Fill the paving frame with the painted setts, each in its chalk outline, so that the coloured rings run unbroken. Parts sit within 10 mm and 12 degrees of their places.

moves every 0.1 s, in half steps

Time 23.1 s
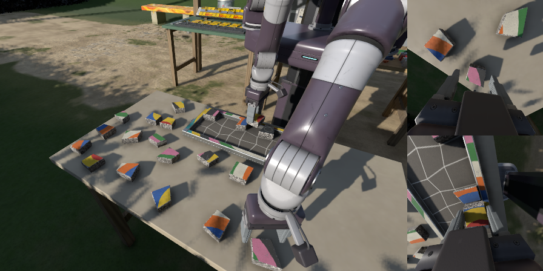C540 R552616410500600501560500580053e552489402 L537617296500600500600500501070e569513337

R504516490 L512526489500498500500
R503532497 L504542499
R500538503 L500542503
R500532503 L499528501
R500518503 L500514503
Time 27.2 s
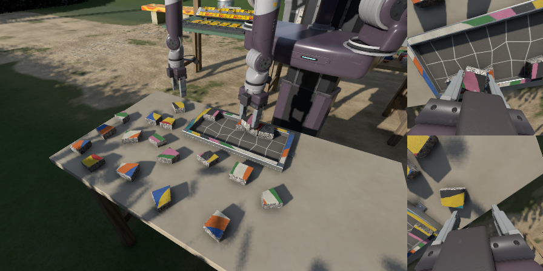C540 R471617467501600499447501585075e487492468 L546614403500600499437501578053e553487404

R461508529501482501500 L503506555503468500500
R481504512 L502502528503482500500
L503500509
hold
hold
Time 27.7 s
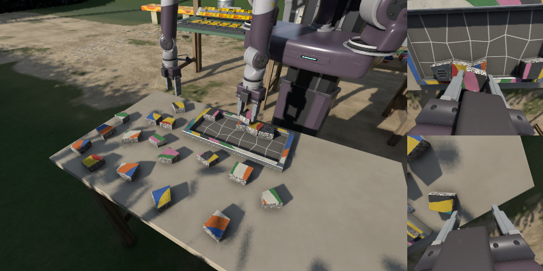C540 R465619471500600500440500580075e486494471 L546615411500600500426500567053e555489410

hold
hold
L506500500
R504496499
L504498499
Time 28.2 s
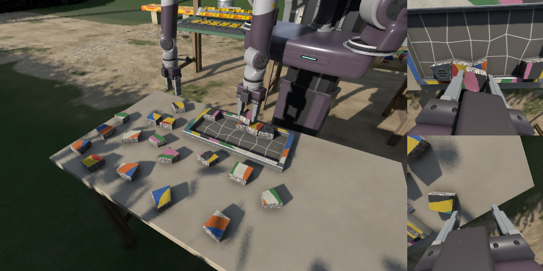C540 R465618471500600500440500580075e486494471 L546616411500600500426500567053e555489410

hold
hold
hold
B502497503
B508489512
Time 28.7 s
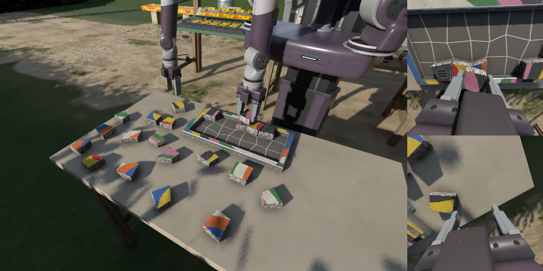C540 R465618470500600500440500580075e486494470 L546616411500600500426500567053e555489410

B517478525
B526468537
B533460545
B537455550
B538454552
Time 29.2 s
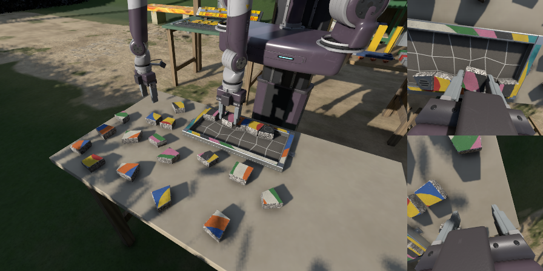C540 R435619451500600500428500569075e460494457 L525616405500600500416500554053e536489406

B535456550
R508494497 B532461545
B525469535
B517479524
B508490512
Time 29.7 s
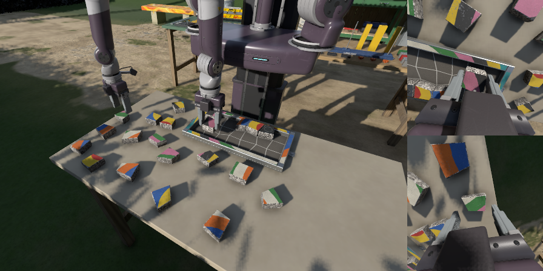C540 R413619431501600500419500559075e435494438 L508616398501600500409500543053e519489400

hold
hold
hold
hold
hold
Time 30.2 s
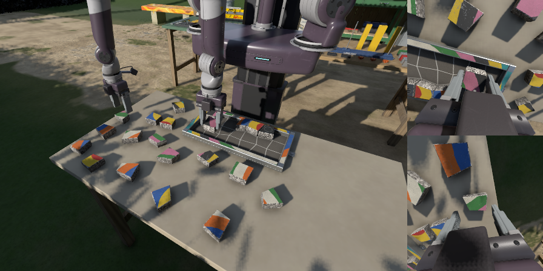C540 R414618431500600500419500559075e434494437 L509616398500600500410500543053e518489400

hold
hold
hold
R499508498 L502500504
R494520496500498500500 L498504505
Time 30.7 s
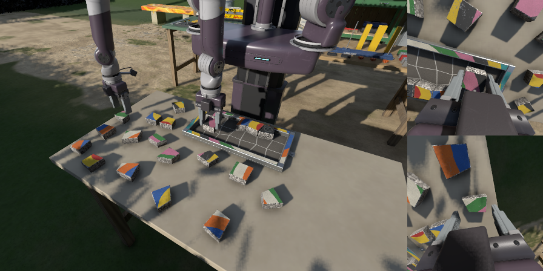C540 R414620431500600500419500559075e434495437 L509616398500600500410500543053e518489400

R495524498 L499518503
R498524501 L503530501
R503520501 L503534501
R503514501 L503530501
L503516501
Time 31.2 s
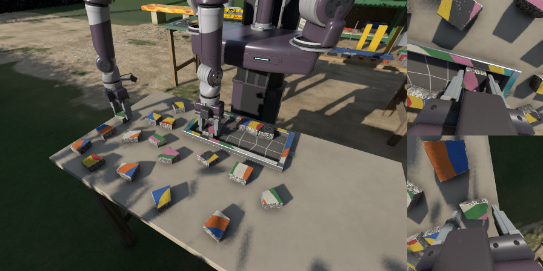C540 R413626431501600500419501558075e432501437 L508624399500600500410500543053e517497400

hold
hold
L504498500
hold
hold
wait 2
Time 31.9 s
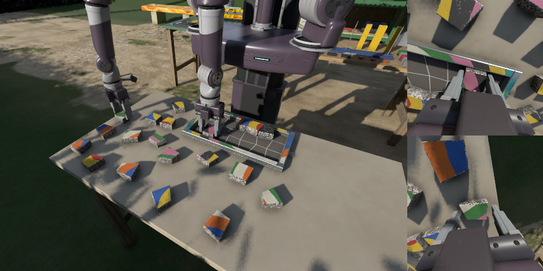C540 R413626431500600500419500558075e432501437 L508624399500600500410500543053e517498400

R503498501500500500470 L503498501500500500522
hold
hold
hold
R502486499 L503490501
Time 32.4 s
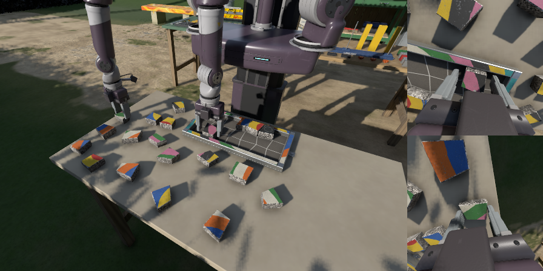C540 R413626431501600500419500558056e432502437 L508624399500600500410500543075e517498400

R502464499 L503474501
R516448496500494500500 L504466491500496500500
R540444491500482500500 L508468471500488500500
R568452480500468500500 L509476446500478500500
R596466468500454500500 L509484420500468500500
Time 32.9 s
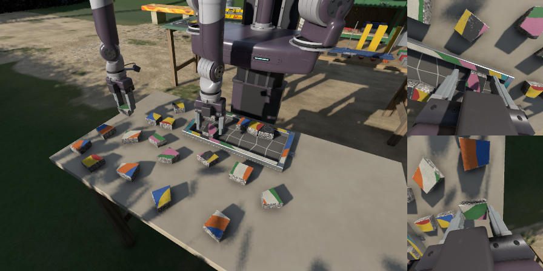C540 R423614428500600500410500543056e438489434 L509617390500600500405500531075e518490394

R616480460500444500500 L509492402498460501500
R628490456500438500500 L507498394498456501500
R612496464500444500500 L508500409500462500500
R581500478499462498500 L509500437500474500500
R555500486499474498500 L506500459498482501500
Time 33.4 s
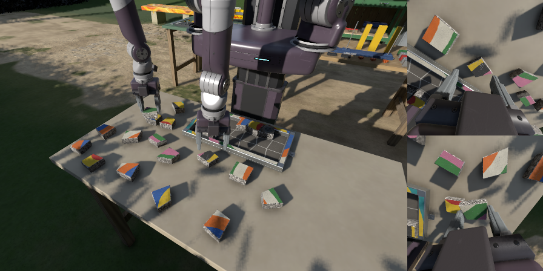C540 R450612419499600500400499499056e450485421 L510616367499600501400499499075e519489373

R546498488499478498500 L506500468497484499500
R546498488499478498500 L505500466497484499500
R547498486500478500500 L506500463497484499500
R564498477500468500500e538504450 L506500445498478496500e508502485
R599498466500452500500 L508498418498466496500
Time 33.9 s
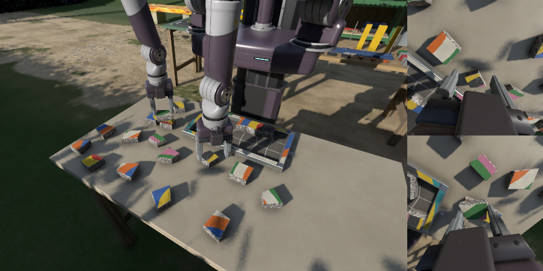C540 R465612414499600500404500473056e458485411 L511616355500600500402500482075e522490365

R624498458499440498500 L511498392499456498500
R634496456499436498500 L510498386500454500500
R633498458499436498500 L507500389498454501500
R630500460499434498500 L506500392498454501500
R624504463500436496500 L505502397498456501500
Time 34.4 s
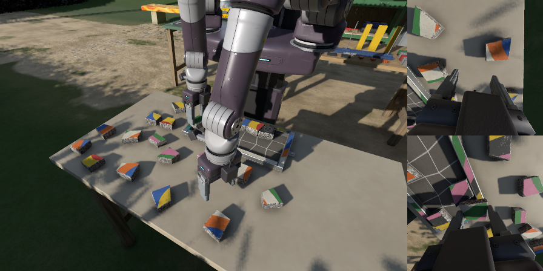C540 R500612402498600500437499423056e496486392 L513617325500600501419501441075e532496350

R615506463500442496500 L504504404498460501500
R594506469499452498500 L504506422498468501500
R569506477499466498500 L501506444498476501500
R540506487499480498500 L499504467498486501500
R515502495 L499502489497494499500
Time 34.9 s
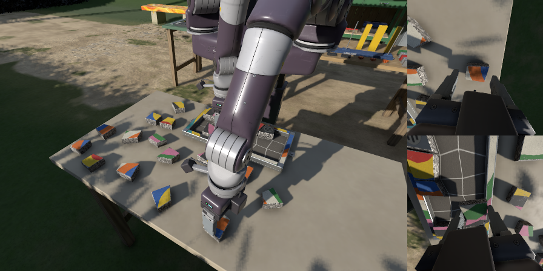C540 R520615396499600500466500406056e520488392 L514618308500600500435500424075e538505343

R503500501499498498500 L498500501
hold
hold
hold
hold
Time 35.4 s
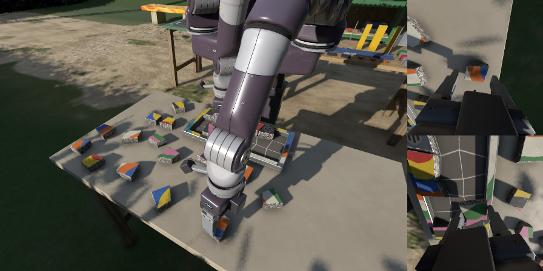C540 R520615396500600500466500406056e520488392 L514619308500600500435500424075e538505343

hold
R498498501 L496496502
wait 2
R499498503
hold
L499500503
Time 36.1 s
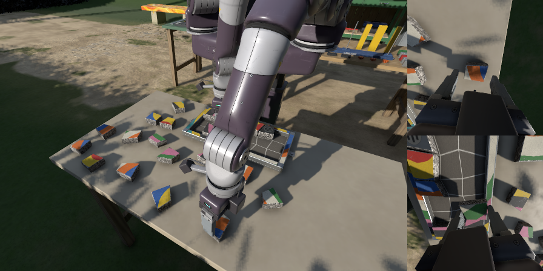C540 R519615396500600500466500406056e520488392 L514618308500600500435500424075e537505343

R499502503 L496510504
R497508504500502500500 L494520505
R497520504 L496528504
R500532500 L496530502
R500536500 L499524503
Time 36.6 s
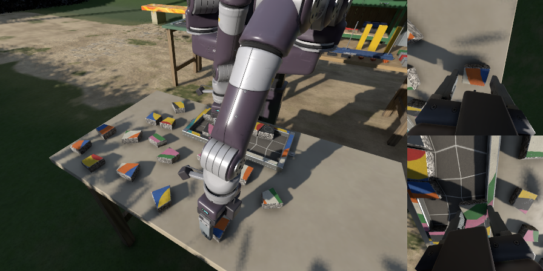C540 R519621396500600500465500406056e520493390 L512625308500600500435500424075e536511343

R501530502 L501516502
R502516504 L501508502
hold
hold
hold
R499500503500500500520 L499498503500500500470
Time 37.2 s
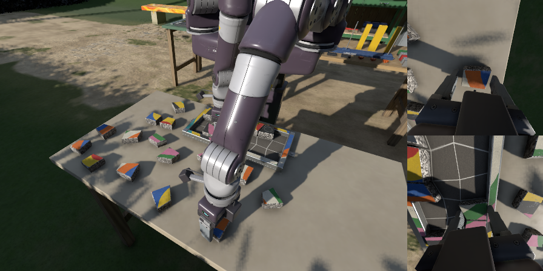C540 R519624396500600500465500406056e521497389 L512627309500600500435500424075e536514343

hold
hold
R500498500
R500488500 L501486502
R501474502 L501464502
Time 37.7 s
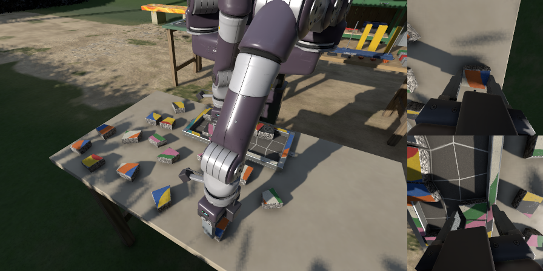C540 R519623396500600500465500406076e520497389 L513626309500600500435500424057e536513343

R493466499500504500500 L505446506500510500500
R479468493500512500500 L514442520500524500500
R458476483500522500500 L529450535500544500500
R438482470500532500500 L541464551502564499500
R426490463500540500500 L550480560502580499500
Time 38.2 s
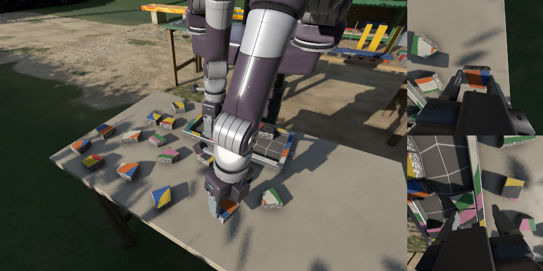C540 R510616391500600500451500413076e510489390 L518614315499600499414499449057e539496345

R420496460501544502500 L555492566502588499500
R415498460501544502500 L556496568499590498500
R416498461498544501500e424502491 L556498568499590498500e505484506
R417498459498546501500 L557498570501592497500
R416500457501544502500e437510509 L559498569501590497500e504490504
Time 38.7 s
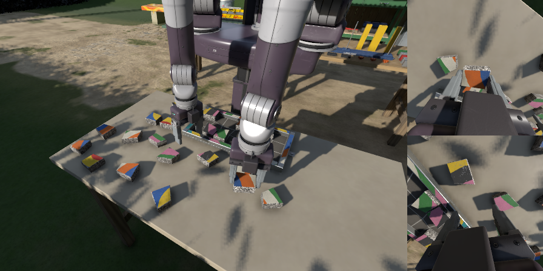C540 R488616380500600500420500441076e489489388 L533613333500600499405500531057e541488347

R416500457500544500500 L558498567502590499500
R415498460498546501500 L556498568500590500500
R415498460499546503500 L557498570499590498500
R415498460499544503500 L556498568499592498500
R414500458499544503500 L556500568502592499500
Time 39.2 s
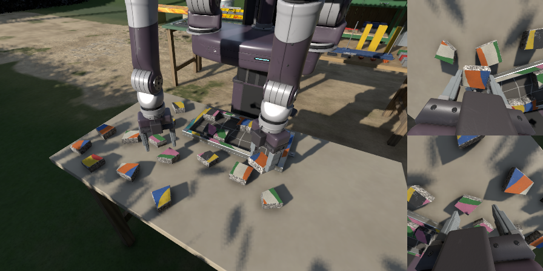C540 R465616368500600500402500479076e474493390 L548613352499600500461500592057e544486347

R414502458501544502500 L556502568502590499500
R420504460501544502500 L554502565499586498500
R427506465498540501500 L550504560499580498500
R439508472498532501500 L543506550500568500500
R455508478499524503500 L532508538500550500500
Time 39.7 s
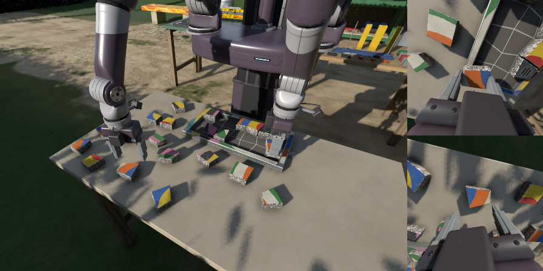C540 R444617358501600500401501517076e463501391 L561614368499600500537500593057e547494344

R475506486499514503500 L518506522501528497500
R491502496 L508502512501512497500
hold
hold
hold
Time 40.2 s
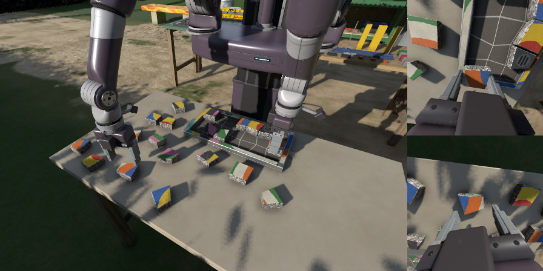C540 R441618356500600500403500523076e462504391 L564616371500600500549500587057e547497344

hold
hold
R503498501 L502498499
hold
hold
hold
